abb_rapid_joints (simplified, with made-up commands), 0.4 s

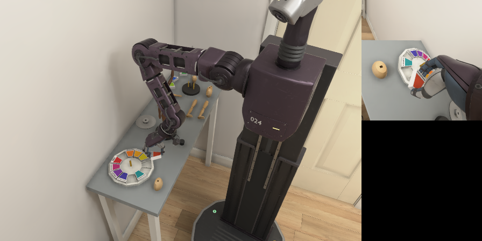R joints -7 89 -74 128 -14 -67 147, 175 -393 98, -3 3 -100, 62 -78 -4, 37, tips 13 12 105, 20 62 106, 6 61 105, -8 36 47, -18 35 43. Torso joints 822. Base. Camera 787 118 1042, -61 -39 -69, -54 84 0
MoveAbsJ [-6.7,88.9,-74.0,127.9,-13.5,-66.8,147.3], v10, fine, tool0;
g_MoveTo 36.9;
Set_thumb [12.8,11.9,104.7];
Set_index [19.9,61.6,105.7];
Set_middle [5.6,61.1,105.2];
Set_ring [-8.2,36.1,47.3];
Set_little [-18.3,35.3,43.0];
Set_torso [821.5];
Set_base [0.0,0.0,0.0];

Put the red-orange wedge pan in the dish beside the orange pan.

MoveAbsJ [-1.6,86.8,-68.3,113.0,13.1,-64.3,149.9], v200, fine, tool0;
g_MoveTo 21.9;
Set_thumb [14.1,31.6,101.5];
Set_index [18.9,53.3,104.2];
Set_middle [5.2,50.7,102.0];
Set_ring [-8.3,36.3,47.2];
Set_little [-18.1,35.4,43.1];
Set_base [-0.1,-0.1,0.0];
